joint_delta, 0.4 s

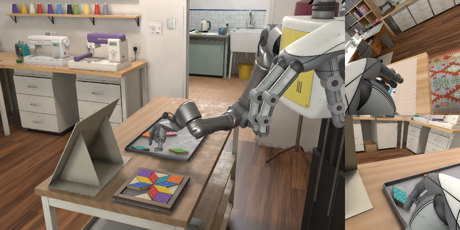R joints 5 25 -34 112 -21 -93 120, 551 -289 50, 46 13 -88, 27 -96 0, 30, tips 14 19 122, 16 83 124, 7 47 80, -11 43 71. L joints -14 81 55 128 91 -96 27, 404 541 481, 0 0 -100, -100 0 0, 104, tips 9 10 133, 25 -112 135, 7 -113 135, -11 -113 131. Torso joints 824. Base. Camera 645 952 651, -13 -93 -35, -99 14 0

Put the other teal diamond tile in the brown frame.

R548468561404497445557500t500500500i500500500m500500500r500500500 L500500501500500499500500 B500500500
